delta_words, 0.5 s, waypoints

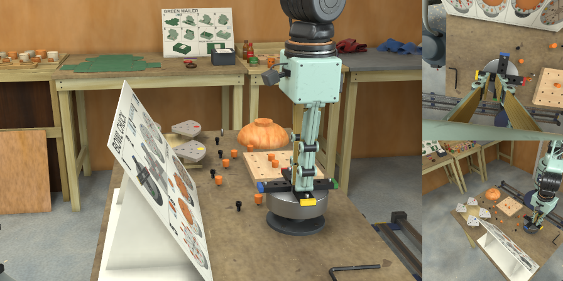R 175 394 890, 0 100 0, -11 0 99, 18. Base. Camera 507, 0 34 94, 100 1 0

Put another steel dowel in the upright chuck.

R right 9 up 25 away 31 ccw 8 B500499500
